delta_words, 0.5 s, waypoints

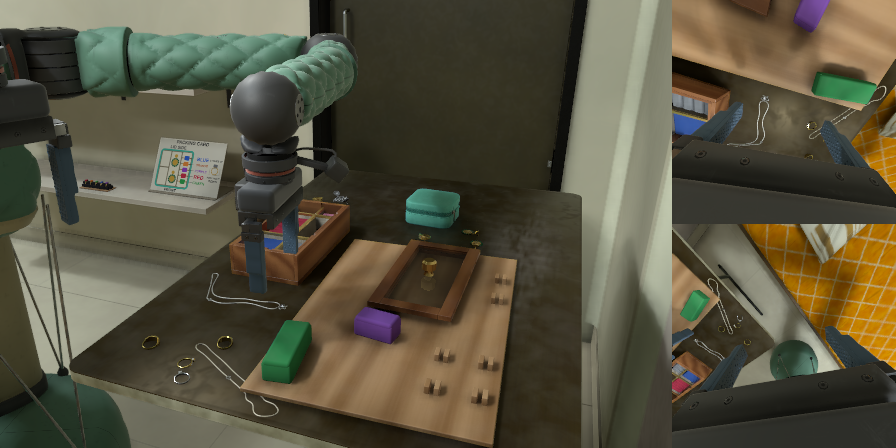R -299 197 475, 0 100 0, -72 0 -70, 110. L -85 350 710, 0 100 0, -27 0 -96, 109. Camera 441, 0 38 92, 100 1 0

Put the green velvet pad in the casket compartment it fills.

R up 1 near 1 tipaway 0 L right 21 down 19 near 98 ccw 3
